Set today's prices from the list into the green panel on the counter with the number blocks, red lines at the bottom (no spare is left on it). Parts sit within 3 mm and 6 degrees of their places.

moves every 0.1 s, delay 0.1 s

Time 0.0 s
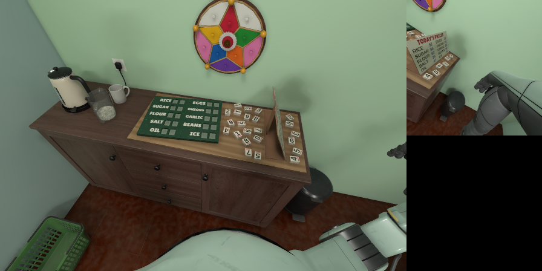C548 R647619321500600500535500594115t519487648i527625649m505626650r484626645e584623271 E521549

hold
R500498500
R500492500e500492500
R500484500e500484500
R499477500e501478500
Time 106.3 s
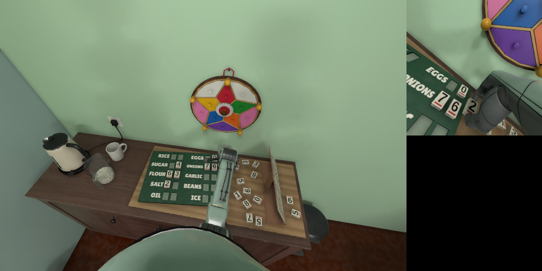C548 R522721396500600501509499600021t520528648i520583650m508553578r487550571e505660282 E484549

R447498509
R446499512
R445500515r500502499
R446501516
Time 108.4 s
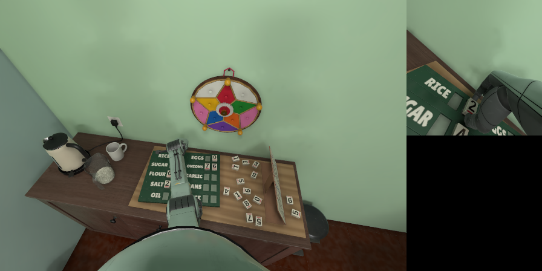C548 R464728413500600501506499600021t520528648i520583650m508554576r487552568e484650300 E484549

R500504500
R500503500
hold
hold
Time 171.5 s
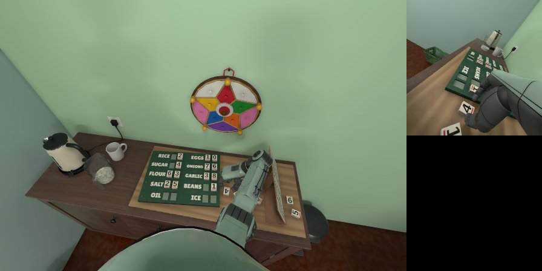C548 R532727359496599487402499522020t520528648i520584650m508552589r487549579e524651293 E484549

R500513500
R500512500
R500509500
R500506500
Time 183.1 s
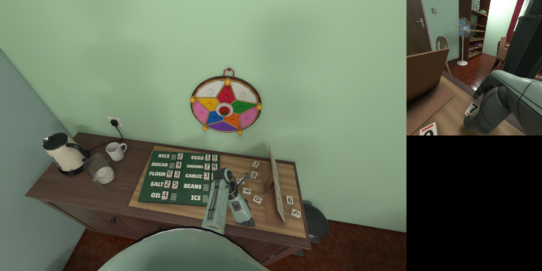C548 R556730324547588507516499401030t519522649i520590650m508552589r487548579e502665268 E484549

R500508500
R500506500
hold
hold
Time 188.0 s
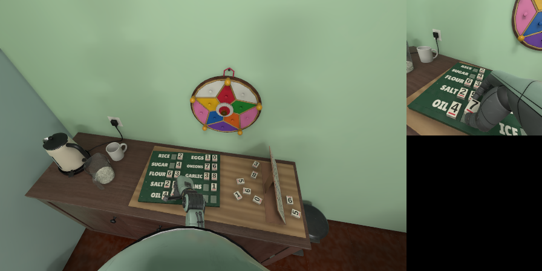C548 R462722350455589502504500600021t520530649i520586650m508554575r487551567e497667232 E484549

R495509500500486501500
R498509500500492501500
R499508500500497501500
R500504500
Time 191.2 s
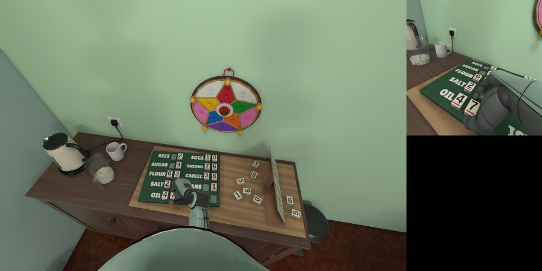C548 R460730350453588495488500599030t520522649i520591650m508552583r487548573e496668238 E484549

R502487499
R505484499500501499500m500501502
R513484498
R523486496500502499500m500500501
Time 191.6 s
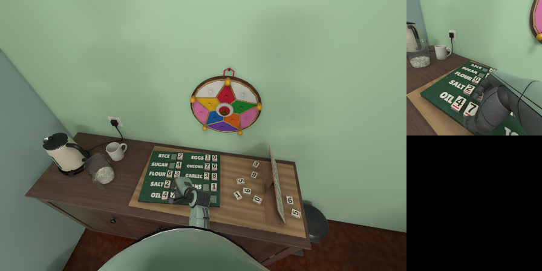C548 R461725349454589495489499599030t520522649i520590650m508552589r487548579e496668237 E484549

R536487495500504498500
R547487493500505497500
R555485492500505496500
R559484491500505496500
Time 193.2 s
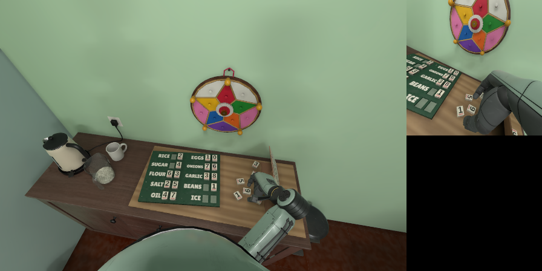C548 R554690337473596505515499599030t520522649i520590650m508552590r487548579e508667253 E484549

R562491492498504493500
R562498492498505493500
R560508493499506493500
R557519493498507492500
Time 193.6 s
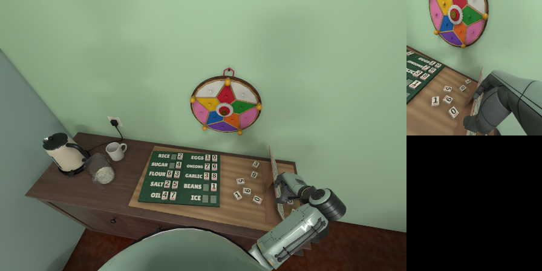C548 R581686334481598504521500598030t520522649i520590650m508552590r487549579e522663259 E484549

R550533493498508492500
R543544494498508492500
R535551495498508492500
R527553497498508493500
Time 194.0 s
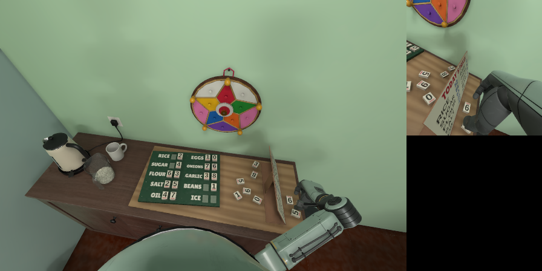C548 R604699331491600503532500595030t520522649i520590650m508552590r487549579e530661261 E484549

R519549498498507495500
R512542498499505496500
R507532499500503496500
R503522500500502497500
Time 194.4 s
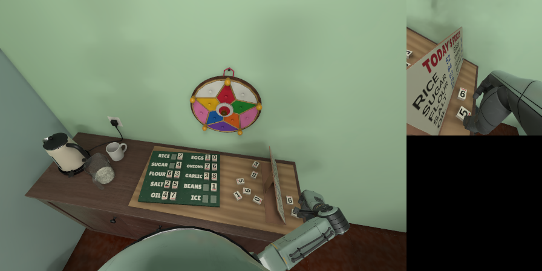C548 R614720329498600500541501591030t520522649i520590650m508552590r487549579e531660261 E484549

R500512500
R499505500
hold
hold
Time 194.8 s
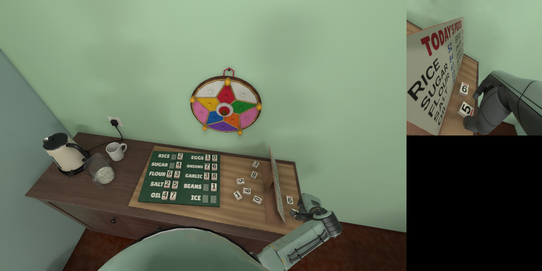C548 R615727329500600500542500591030t520522649i520590650m508552590r487549579e531660261 E484549

hold
R500503501t500502500i500499500
R500506500500501500500t500505500i500496500
R500507500
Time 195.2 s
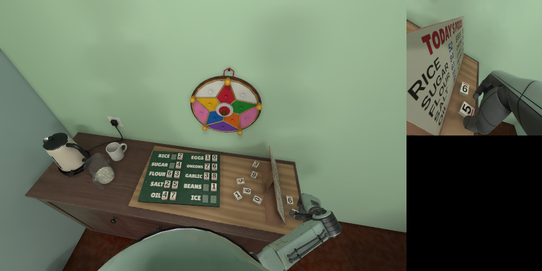C548 R615728329500600500542500591029t520523649i520590650m508552590r487549579e531660261 E484549

R500507500i500496500
R500508500t500503499i500497499m500500499
R500510500t499500500i499499500m500501500
R500509500t500501500i500499500
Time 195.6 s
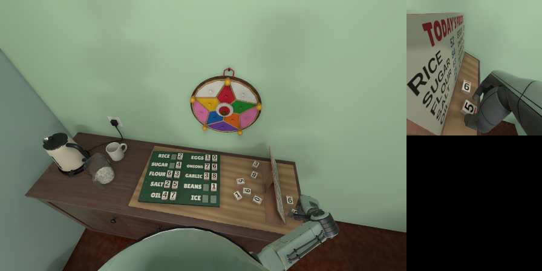C548 R615731329500600500543500590022t520528648i520585649m508552589r487549579e531660261 E484549

R500506500t500505499i500495499m500500499r500500498
R500503500t500501500i500499500m500500501r500500501
Rt500502500i500498500m500499500r500500501
Rt499497501i499502501m500500501
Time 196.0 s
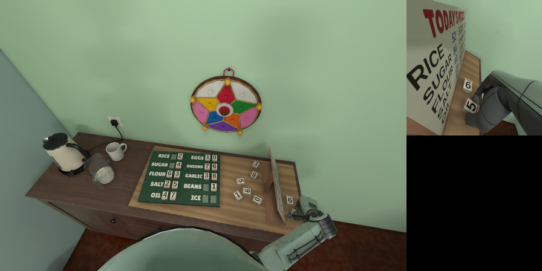C548 R615734329500600500543500590019t520530648i520583649m508552589r487548579e531660261 E484549

Rt500498500
Rt500501500i500499500
Rt500505500i501495500
hold
Rt500504500i500495500
Rt500504500i500495500
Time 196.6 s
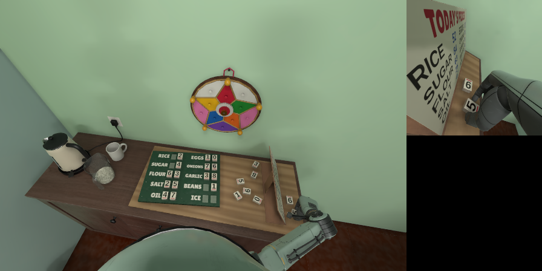C548 R615734329500600500543500590015t520532649i521581650m508552589r487549580e531660261 E484549

Rt500501500i500499500
Rt500505499i501495499m500500499r500500499
Rt501510497i502490497m500499496r500500496
R500499500t501512497i502488497
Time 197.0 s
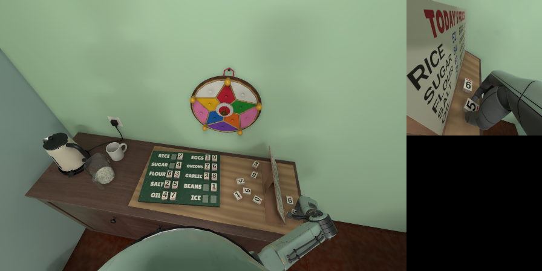C548 R615734329500600500543500590013t520534649i521579650m508552589r487549579e531660261 E484549

R500493500m500500496r500500496
R500485500t501513497i501487497m500500496r500500497
R499477500500501500500m500500496r500500497
R497471501500502500500m500500496r500500497
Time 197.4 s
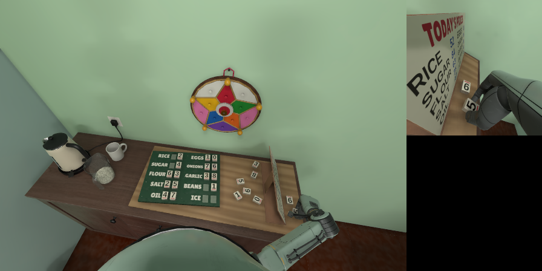C548 R615729329500600500543500590012t520534648i521578650m508552584r487549574e531660261 E484549

R494465502500505501500m500500496r500501497
R491459502500508501500
R486453503500512501500m500500496r500501497
R481450504500515501500
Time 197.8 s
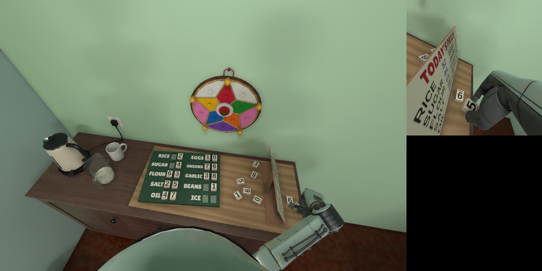C548 R612713330500600501552499586012t520534649i520578650m508552579r487550571e526662260 E484549

R474450506501518501500m500501498r500501497
R467451507500520501500
R458457508500522501500m500502499r500502498
R451466510500522501500
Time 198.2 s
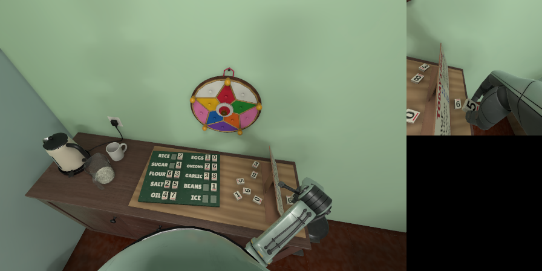C548 R600691333500600502574499568012t520534649i520578650m508553577r487551568e518664259 E484549

R447479510499520501500
R446491510499518501500
R446503510499517500500
R447512511499515500500
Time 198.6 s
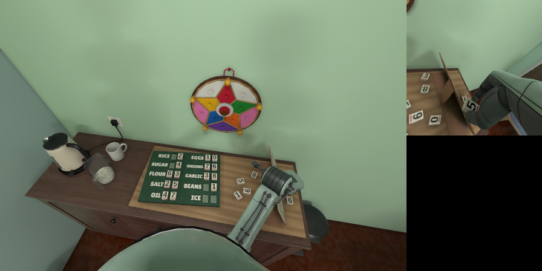C548 R577683336500600502590499543013t520534649i520578650m508554576r487552567e507666257 E484549

R447520511499514501500
R446526510499513501500
R446531510499512501500
R448534510500511501500
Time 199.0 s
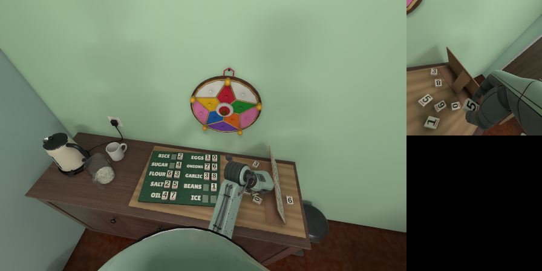C548 R553692341501600501598499522013t520534649i520578650m508554576r487552567e500667254 E484549

R449537509500510501500
R450539508499510501500
R452539508499509501500
R455537507500508502500
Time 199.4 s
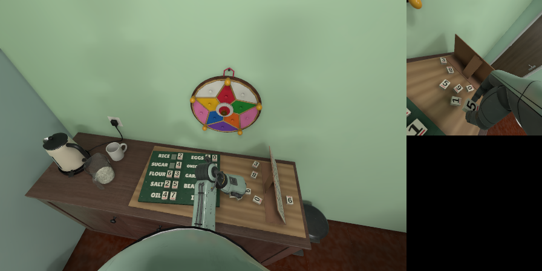C548 R531708344502600500600498506013t520534649i520578650m508554576r487552567e497667253 E484549

R461534505500507502500
R469529504500506501500
R478523503500504501500
R488516502500502502500
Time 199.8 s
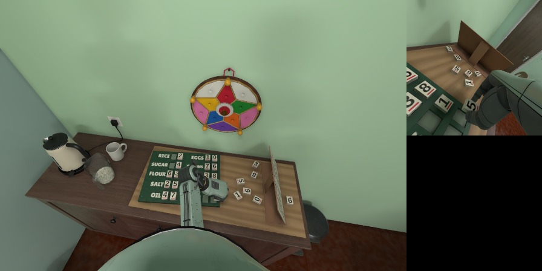C548 R515723346502600500600498496013t520534649i520578650m508554576r487552567e495667257 E484549

R494510501500501502500
R498505500
R500502500500500500500
hold
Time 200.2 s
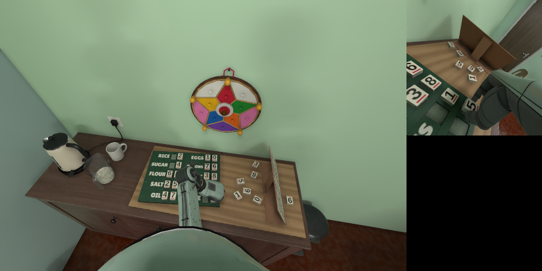C548 R513726347500600500600500494013t520534649i520578650m508554576r487552567e494667259 E484549

hold
R500502500
R500504500500501500500
R500505500
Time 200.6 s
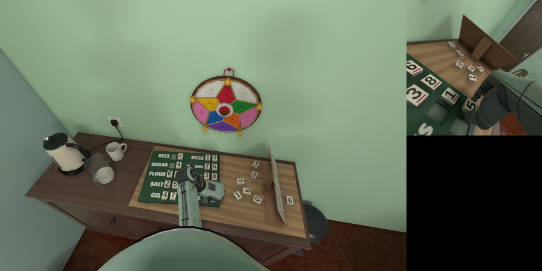C548 R513727347500600500600500494013t520534649i520578650m508554576r487552567e494667259 E484549

R500506500
R500505500
R500504500
hold
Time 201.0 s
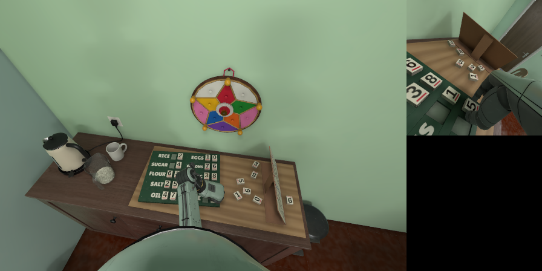C548 R513730347500600500600500493013t520534649i520578650m508554576r487552567e494667259 E484549

R500501500
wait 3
Rt500506499i501494499
R500499500t501500500i500499500
Rt500499500i500501500
hold
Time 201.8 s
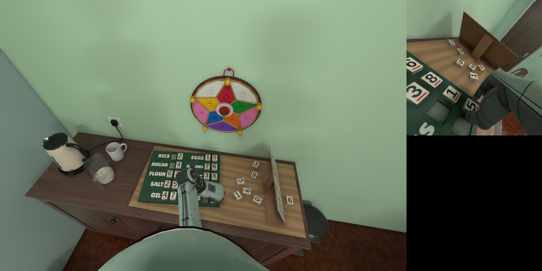C548 R513730347500600500600500493014t519534649i520579650m508554576r487552567e494667259 E484549

Rt500499500i500501500
Ri500501500
Rt500495500i499505500m500500501r500500501
Rt500496500m500499506r500498505
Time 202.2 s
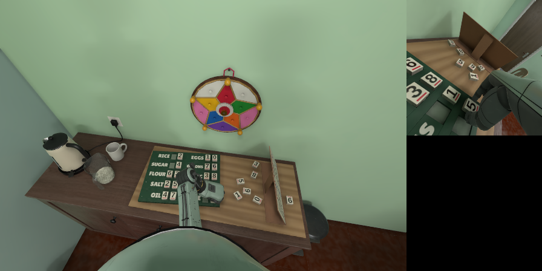C548 R513730347500600500600500493016t520532649i520580651m508554576r487552567e494667259 E484549

Rt500497500i500503500m500498509r500498506
Rm500498509r500499506
Rm500498505r500499507
Rm500499504r500499506
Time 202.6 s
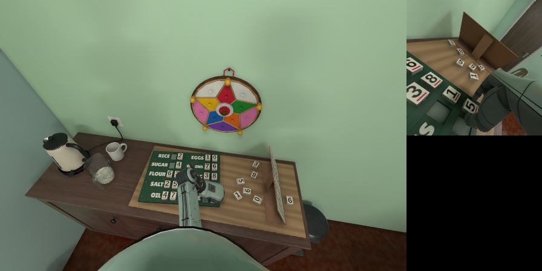C548 R513730347500600500600500493021t519528649i520585651m508552584r487550573e494667259 E484549

R500497500m499500503r500498505
R500492500
R501487500m500501502
R504484500
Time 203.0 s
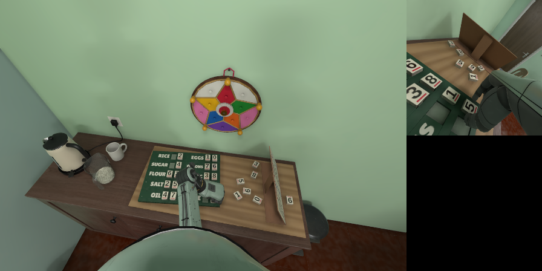C548 R513728347500600500600500493021t519528649i520585651m508551588r487548579e494667259 E484549

R511485503m500501501
R520488505500501500500
R531491508500502500500
R542494511500503500500
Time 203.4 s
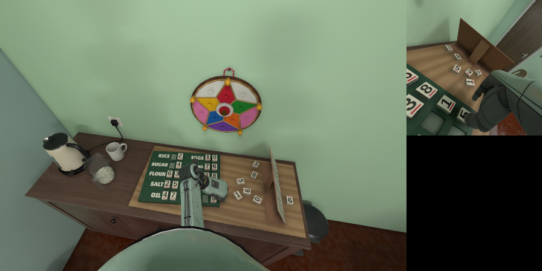C548 R518722348500600500600500493021t519528649i520585651m508552589r487548580e495667260 E484549

R549497513500503500500
R552501513500503499500
R551503513500503499500
R547505512500503499500
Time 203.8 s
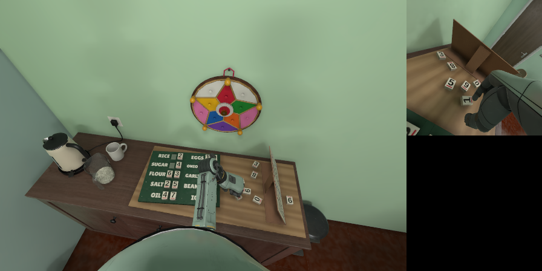C548 R538721353500600500599500489021t519528649i520585651m508552589r487548580e498665267 E484549

R539507510500503499500
R530509508
R519510505501501499500
R510510503
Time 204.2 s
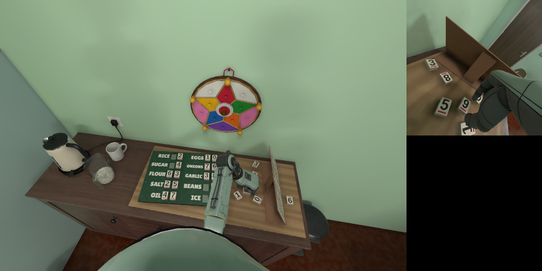C548 R555724358499600499599500485021t519528649i520585651m508552589r487548580e504663275 E484549

R504506501
R501503500
hold
hold
